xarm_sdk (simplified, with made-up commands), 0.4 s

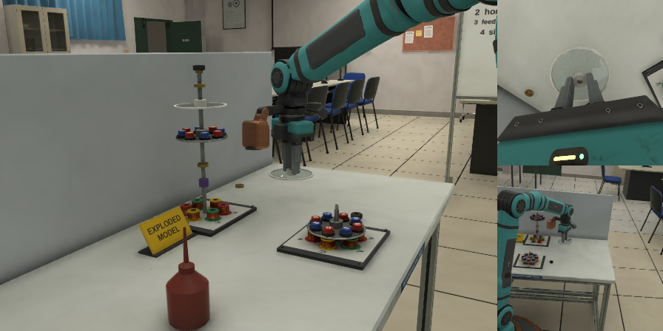R 666 -300 82, 0 0 -100, -91 42 -1, 24. Camera 152 695 358, 53 -82 -23, -84 -54 -2
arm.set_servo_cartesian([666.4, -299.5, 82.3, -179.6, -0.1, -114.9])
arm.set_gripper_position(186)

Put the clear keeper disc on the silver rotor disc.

arm.set_servo_cartesian([582.6, -216.1, 108.1, -179.9, 0.3, -115.7])
arm.set_gripper_position(110)
